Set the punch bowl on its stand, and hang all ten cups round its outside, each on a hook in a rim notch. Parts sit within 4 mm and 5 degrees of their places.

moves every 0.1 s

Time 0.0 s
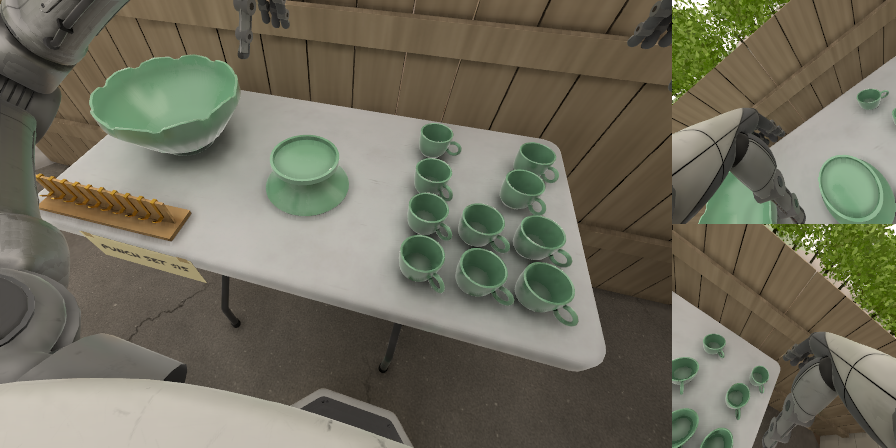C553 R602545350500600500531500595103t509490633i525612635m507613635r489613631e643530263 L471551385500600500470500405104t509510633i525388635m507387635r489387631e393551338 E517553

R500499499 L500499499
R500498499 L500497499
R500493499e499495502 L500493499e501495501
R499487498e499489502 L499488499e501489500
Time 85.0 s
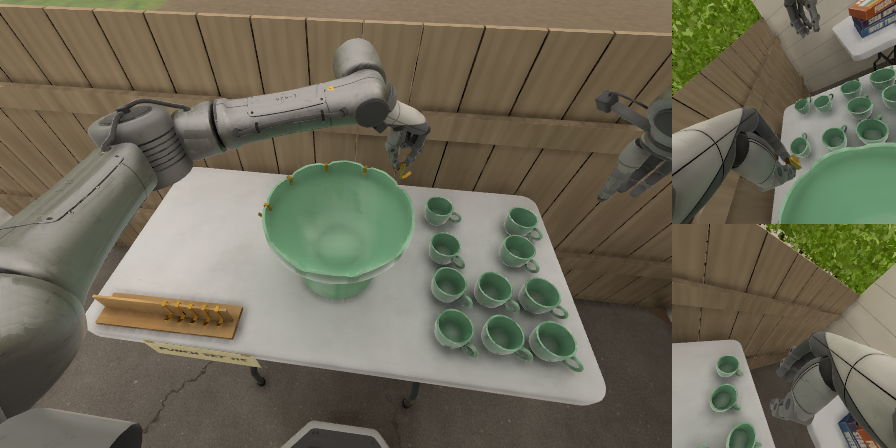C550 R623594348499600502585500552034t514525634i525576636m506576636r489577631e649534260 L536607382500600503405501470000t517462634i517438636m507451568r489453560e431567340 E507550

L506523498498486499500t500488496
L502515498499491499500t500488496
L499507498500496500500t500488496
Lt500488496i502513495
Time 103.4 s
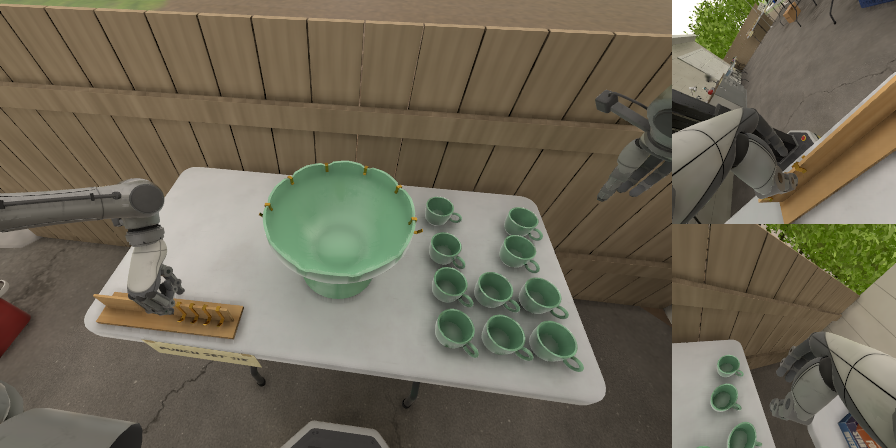C550 R623594348499600502585500552034t514525634i525576636m506576636r489577631e649534260 L410655325526597497512499599017t515473634i516426636m506453580r489456571e359561294 E507550

hold
hold
hold
L501499499
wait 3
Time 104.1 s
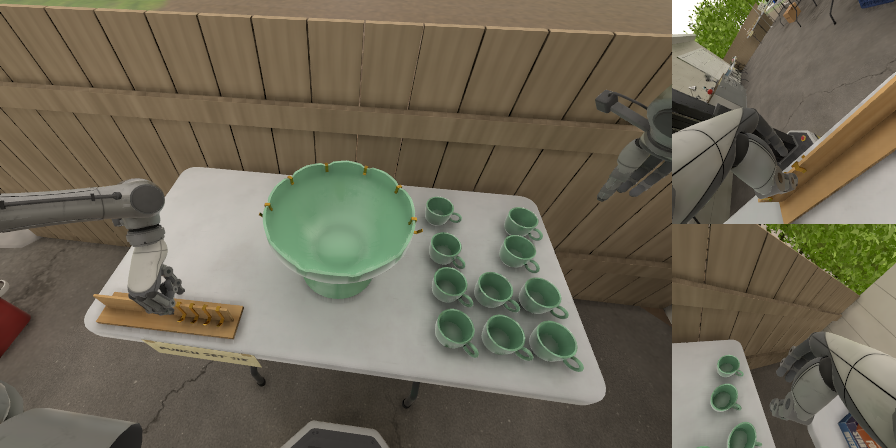C550 R623594348499600502585500552034t514525634i525576636m506576636r489577631e649534260 L410655326526597497512499599017t515473634i516426636m506453580r489456571e359561294 E507550

L501502499499500500500t501496500i500506500
L502506499498500500500t501494500i500507500
L502510500i501507500
L501512499499500500500t501495500i501508500
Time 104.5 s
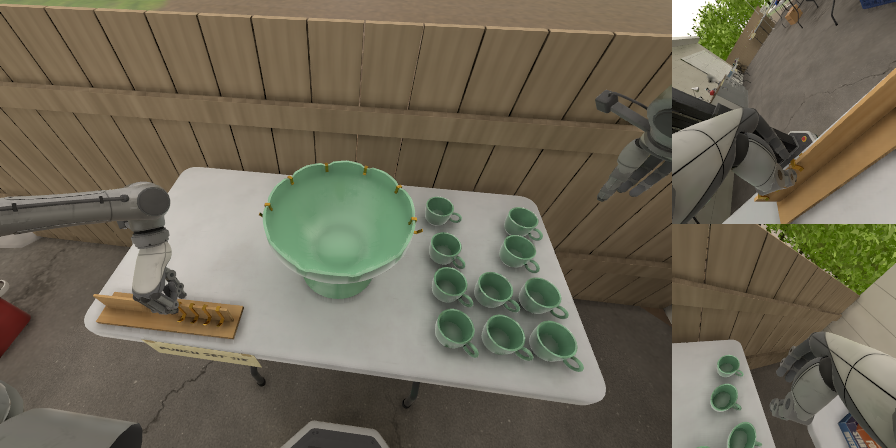C550 R623594348499600502585500552034t514525634i525576636m506576636r489577631e649534260 L411659326526597495512502599008t516467634i517433636m506453580r489456571e360563295 E507550

L500510499t501495500i501507500
L500506499i501507499
Lt501495500i501508499
L500500499t500497499i500505498
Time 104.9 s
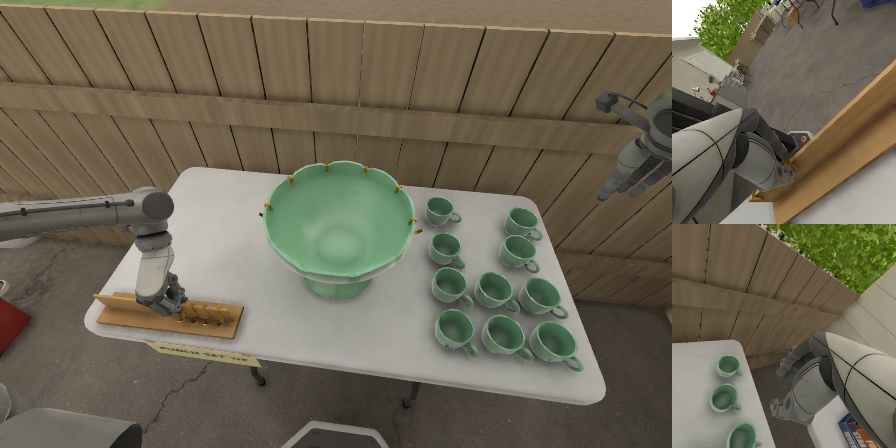C550 R623594348499600502585500552034t514525634i525576636m506576636r489577631e649534260 L411661325526597495512502599002t516464635i518439637m506453580r489456571e360565296 E507550

L500500499t501493497i501509497m500500498r500500498
Lt501488496i502512495m501500496r500500497
Lt501487496i502513496r500500497
Lt501488496m500500497r500500497
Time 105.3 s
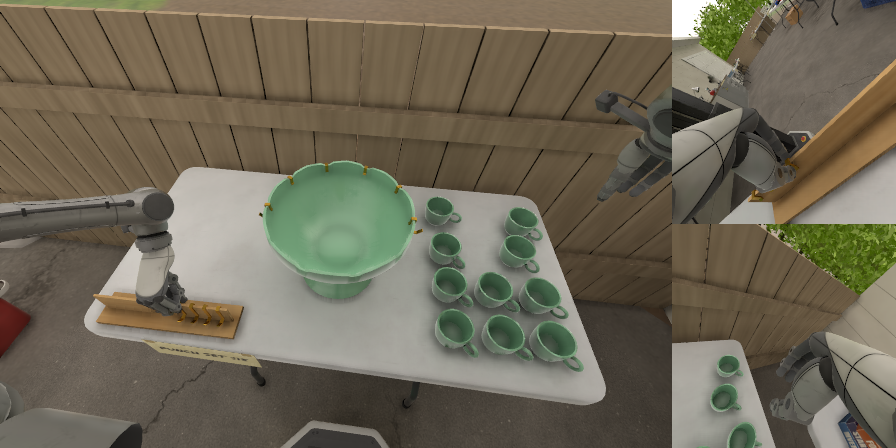C550 R623594348499600502585500552034t514525634i525576636m506576636r489577631e649534260 L411661325526597495512502599001t516463634i517440636m507453577r489456569e360565295 E507550

Lt501488496m500500497r500500497
L500495499t501488496i502513495m500500497r500500497
L500490500t501488496m500500497r500499497
L500481500t501488496m500500497r500499497
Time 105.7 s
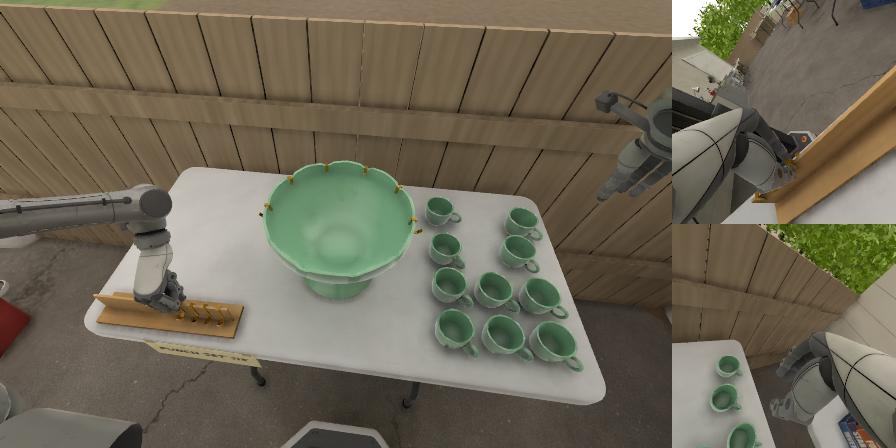C550 R623594348499600502585500552034t514525634i525576636m506576636r489577631e649534260 L411658326525597495512502599001t516464634i517440636m507453573r489456564e360564295 E507550

L501473499t501488497m500500497r500499497
L504467498t501488497i502512496m500500497r500499497
L510464497499499500500t501487497m500500497
L520465497498497501500t501487496m500499498r500499498
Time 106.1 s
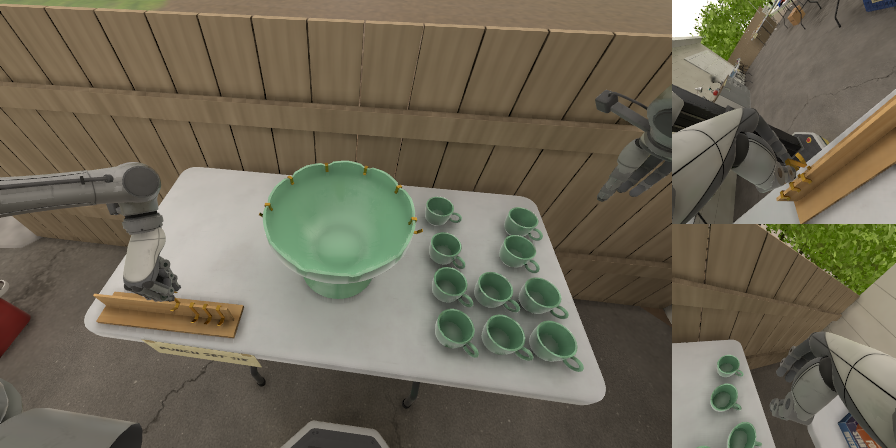C550 R623594348499600502585500552034t514525634i525576636m506576636r489577631e649534260 L414644325525597495511502599001t516463634i517440636m507453569r489455561e358557294 E507550

L532468496497495501500t501487496m500499498r500499499e506489512
L544471494497493502500t501487496
L552473492496492502500t501488496m500499499
L556475491496491501500t500488496
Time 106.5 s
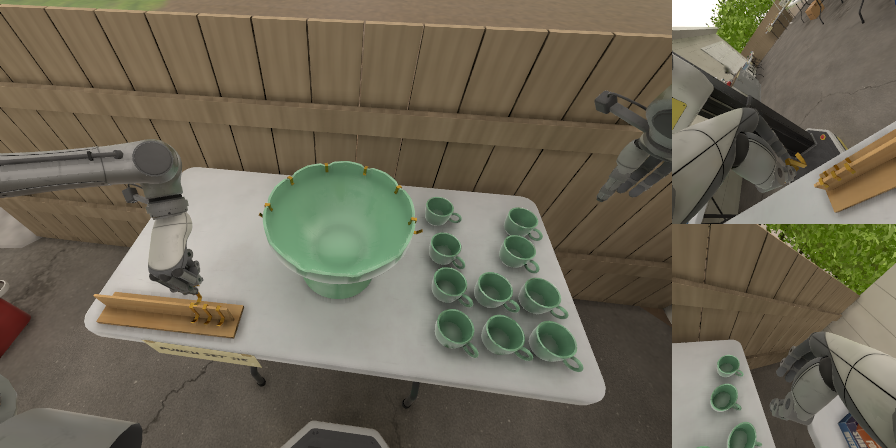C550 R623594348499600502585500552034t514525634i525576636m506576636r489577631e649534260 L433632322522597493500507600002t516463634i517440636m507451568r489454560e362554300 E507550

L557476491497491501500t500488496
L558478490497490501500t500488496
L560478490497490501500t500488496e525507529
L560479490497490501500t500488496e527504530
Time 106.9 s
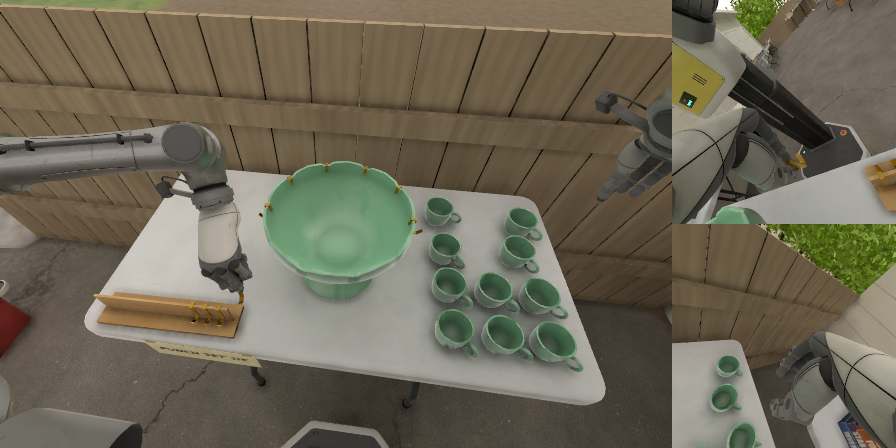C550 R623594348499600502585500552034t514525634i525576636m506576636r489577631e649534260 L455624319520598493487510599002t516463634i517440636m507451568r489454560e371557311 E507550

L561479490498489500500t500488496e529504529
L561481491499488500500t500488496e532507528
L561482492499488500500t500488496e534505528
L561484494500487499500t500488496e537504527
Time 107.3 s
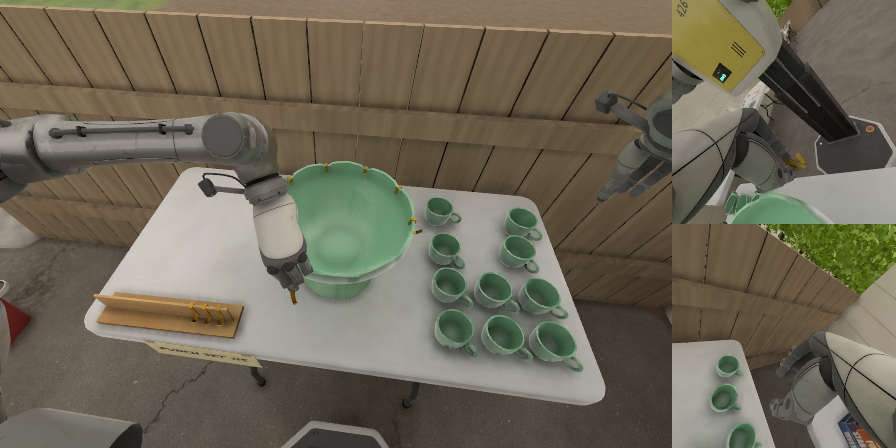C550 R623594348499600502585500552034t514525634i525576636m506576636r489577631e649534260 L484615315519598494469511594002t516463634i517440636m507451568r489454560e384558323 E507550

L561487497501487499500t500488496e540504526
L561491502502486499500t500488496e541504524
L560494509504484498500t500488496
L558500517506483498500t500488496
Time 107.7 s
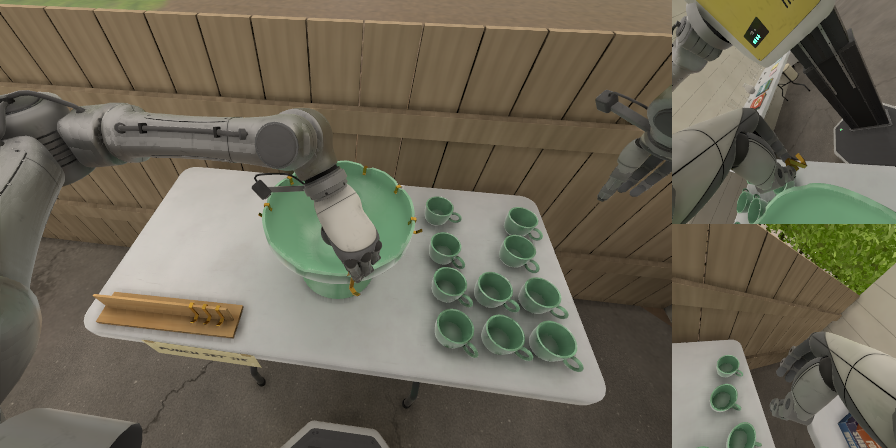C550 R623594348499600502585500552034t514525634i525576636m506576636r489577631e649534260 L510611317519598502449508586002t516463634i517440636m507451568r489454560e402558334 E507550

L554505523506482498500t500488496
L547508528507483498500t500488497
L537509529507485498500t500488497i502513495
L525507524506489498500t500488497
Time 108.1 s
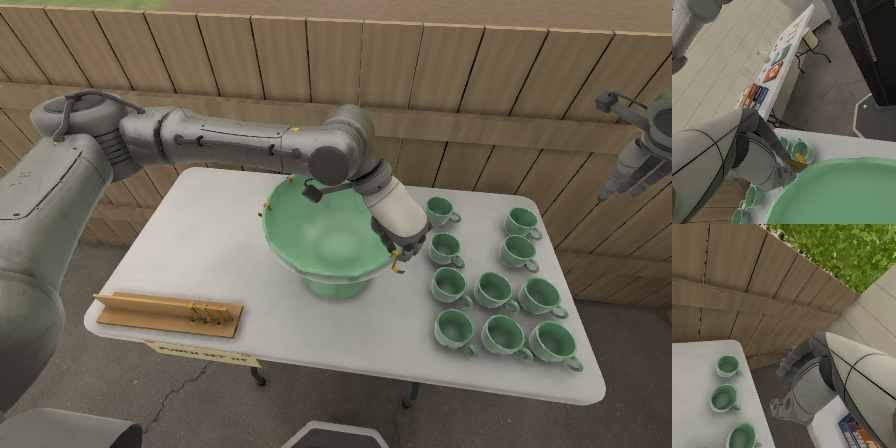C550 R623594348499600502585500552034t514525634i525576636m506576636r489577631e649534260 L529615329517597514431501573002t516464634i517441636m507451568r489454560e417561339 E507550

L514505516505493498500t500488496
L506502508503496498500t500487496i502511496
L501501502t500487496
Lt500488496
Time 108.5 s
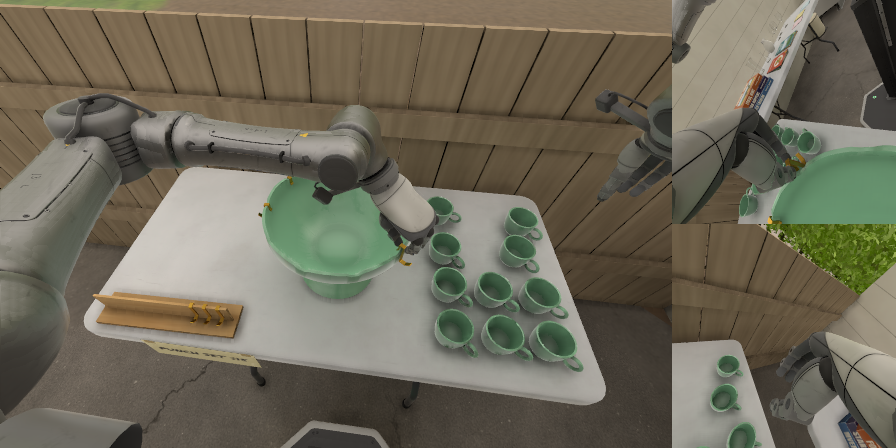C550 R623594348499600502585500552034t514525634i525576636m506576636r489577631e649534260 L532616333518597518428500569002t516464634i518441636m507451568r489454560e419562339 E507550

Lt500487496
Lt500487496
L499502500t500487496
L499504501500499499500t500488496
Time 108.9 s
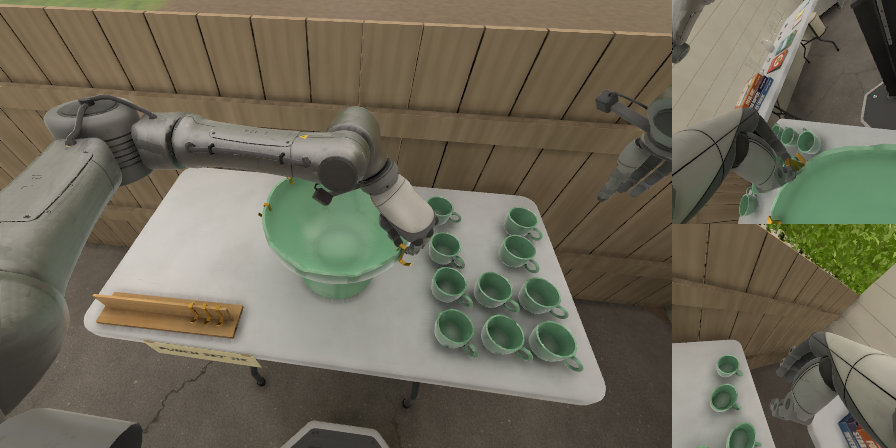C550 R623594348499600502585500552034t514525634i525576636m506576636r489577631e649534260 L532616333518597518428500569002t516464634i518440636m507451568r489454560e419562339 E507550

L498507502500498499500t500488496e500503499
L498509502500498500500t500487496
L498509501500498500500t500487496
L499509500t500488496
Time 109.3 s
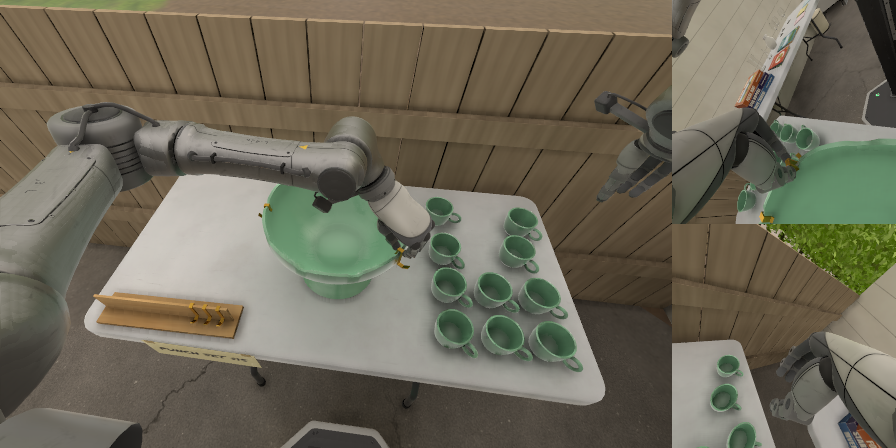C550 R623594348499600502585500552034t514525634i525576636m506576636r489577631e649534260 L531621334518597519426501567002t516463634i518440636m507451568r489454560e419565338 E507550

L499508499t500488496
L499507499t500488496
L499506499t500488497
L499504498t500487497
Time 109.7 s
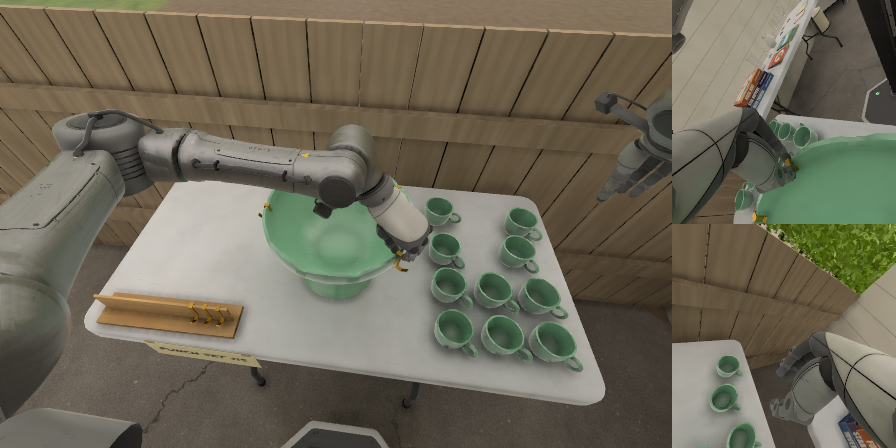C550 R623594348499600502585500552034t514525634i525576636m506576636r489577631e649534260 L531624334518597519426501567002t516464634i518441636m507451568r489454560e419567338 E507550

Lt500487496
Lt501487496
Lt501487496
Lt501487496
Lt501487496
Lt501487496
Lt501487496
Lt500488496i501510496
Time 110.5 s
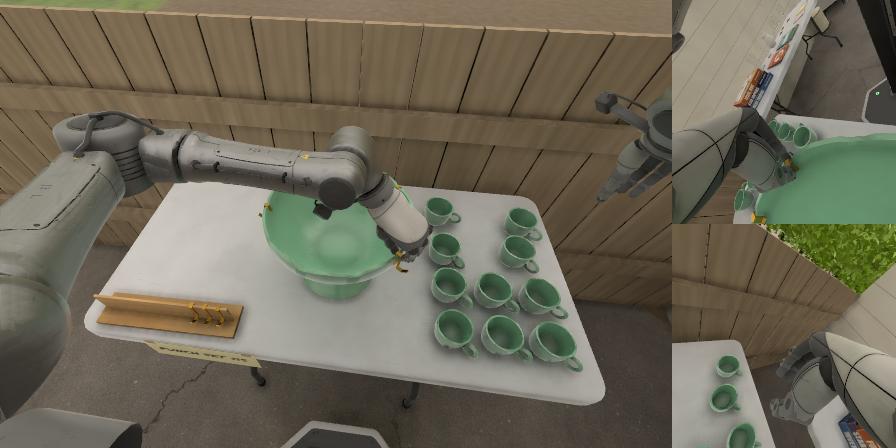C550 R623594348499600502585500552034t514525634i525576636m506576636r489577631e649534260 L531624334518597519426501567002t516464634i518441636m507451568r489454560e419567338 E507550

L499500499t500495499i501505499
Lt500501500i501500500
L499500499i500499500
hold
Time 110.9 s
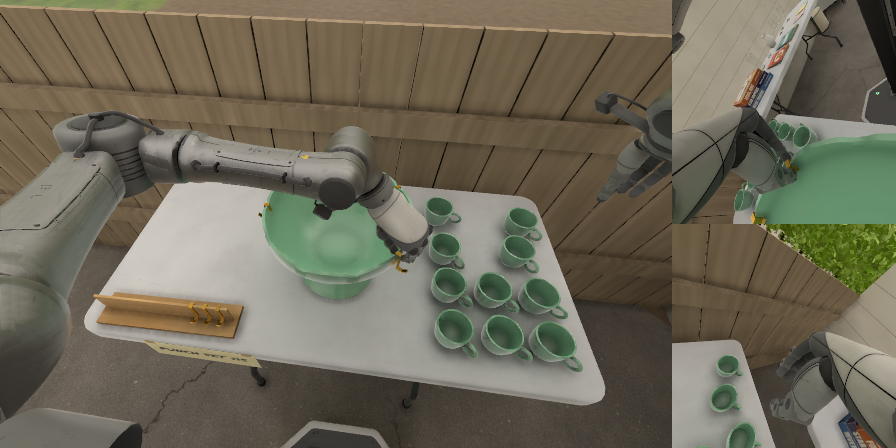C550 R623594348499600502585500552034t514525634i525576636m506576636r489577631e649534260 L531624334518597519426501567005t516466635i518440636m507451568r489454560e419567338 E507550

L499496499t500500499i499499500
L499490499t500501500i500497500
L497482499t499505500i499493500m500500502r500501502
L495476498500501500500t499508500i499489500m500499504r500501505
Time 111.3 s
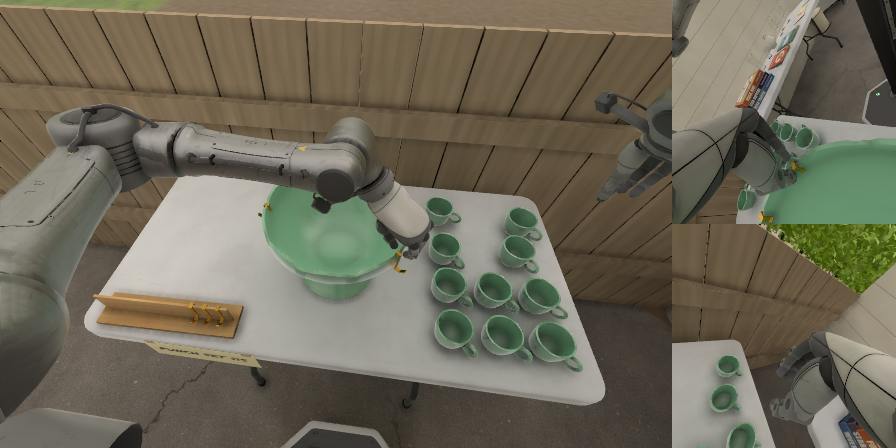C550 R623594348498600502585500552034t514525634i525576636m506576636r489577631e649534260 L531619334518597519426501567010t515469634i517435636m507451569r489454561e418565338 E507550

L486473498499503501500i499489500m500501505r500503507
L475474498498505502500t499503500m500502508r500502507
L460480496497507504500t500499500m500501505r500501506
L448486495497510505500m500499504
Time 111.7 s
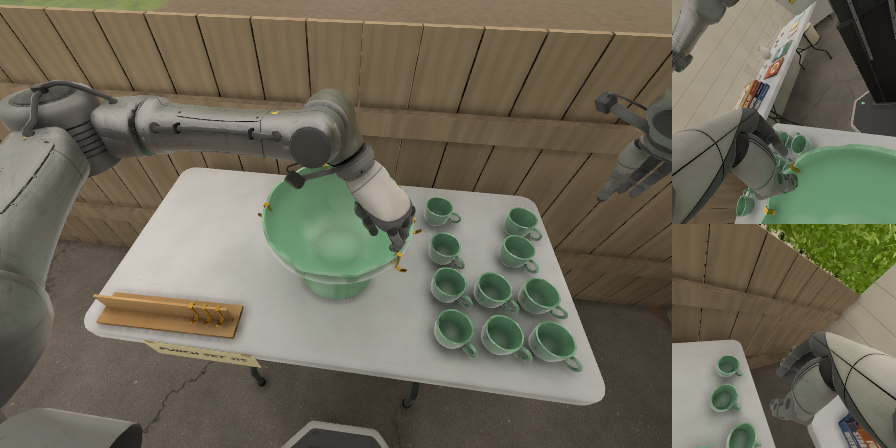C550 R623594348498600502585500552034t514525634i525576636m506576636r489577631e649534260 L518610333516598515432500573018t515473634i517426636m507452576r489457570e410557337 E507550

L441491494497511505500m500500502
L438496493497512505500r500500501e464486484
L438501492497512506500m499500502
L438504492497512506500m499500502
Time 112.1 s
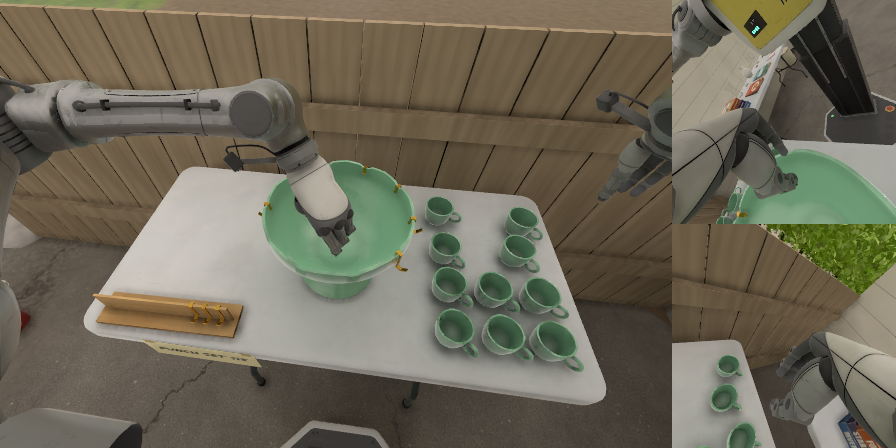C550 R623594348499600502585500552034t514525634i525576636m506576636r489577631e649534260 L492608330512599509446498584017t515473634i517426636m507452579r489456571e394551330 E507550

L438508492496513506500
L438512492497513505500m500501501
L439518493497513505500e474498479
L441524494498514505500e476499480
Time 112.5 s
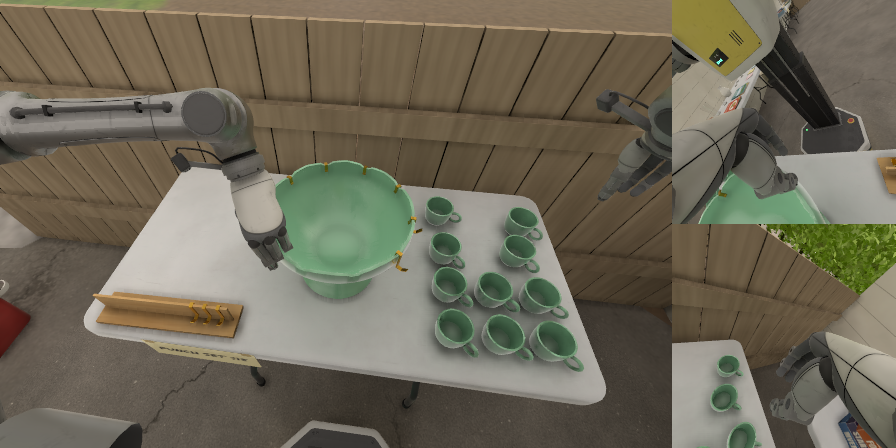C550 R623594348498600502585500552034t514525634i525576636m506576636r489577631e649534260 L466614327507600504463499593017t515472634i517426636m507453580r489456571e379550320 E507550

L445529495498514504500
L447534496498514504500
L449538496499514504500
L450541497499514503500
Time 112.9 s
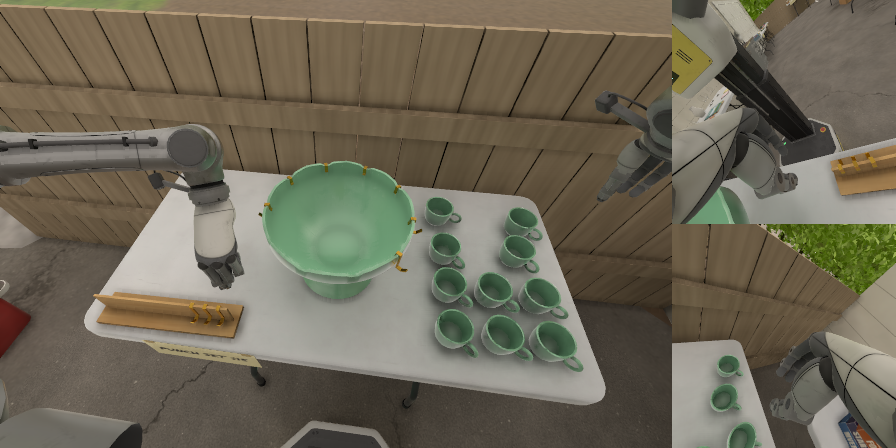C550 R623594348498600502585500552034t514525634i525576636m506576636r489577631e649534260 L444630326503600501483500599017t515472634i517426636m507453580r489456571e371553312 E507550

L451543497499515503500
L452545496500515503500e493513490
L457542496501514502500
L462538497501513502500
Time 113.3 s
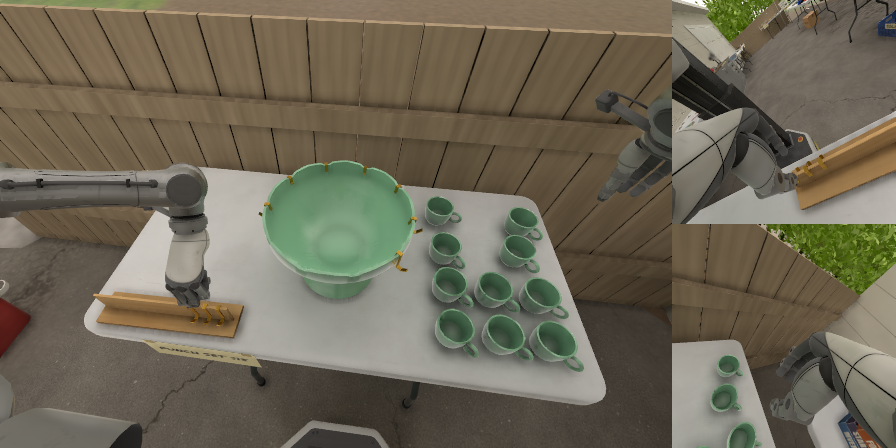C550 R623594348499600502585500552034t514525634i525576636m506576636r489577631e649534260 L425648325501600500504500600017t515472634i517426636m507453580r489456571e367558306 E507550

L470529496500510502500
L480520497500506501500
L489510498501503501500
hold
